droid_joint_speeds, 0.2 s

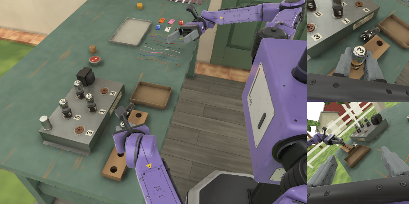R joints 87 123 76 114 19 -72 118, 376 -417 124, 61 79 -7, 71 -58 -41, 94. L joints 95 58 79 122 -88 -33 -166, 506 47 80, 40 -71 -57, -87 -49 0, 29. Torso joints 616. Camera 351 507 697, 10 -69 -72, -99 -14 0

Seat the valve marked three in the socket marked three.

[0.00, 0.00, 0.00, 0.00, 0.00, 0.00, 0.00, 0.00, 0.19, -0.15, 0.03, 0.06, -0.93, -0.38, 1.63, 0.80, 0.000]
